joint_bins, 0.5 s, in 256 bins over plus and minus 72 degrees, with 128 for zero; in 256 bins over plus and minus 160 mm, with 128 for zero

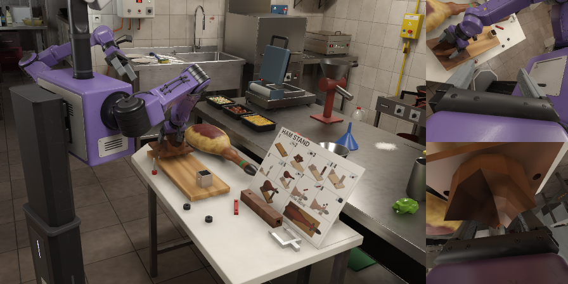R joints 108 -3 43 81 141 17 146, 527 132 101, 17 57 -81, -96 29 0, 84. L joints 143 89 69 132 115 88 -29, 340 178 425, 7 -73 -68, -81 -44 40, 94. Torso joints 791. Base. Camera -543 -1146 774, 68 63 -38, 69 -72 4

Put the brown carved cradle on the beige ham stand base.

125 127 128 126 128 127 127 200 128 128 128 128 128 128 128 255 128 128 128 128
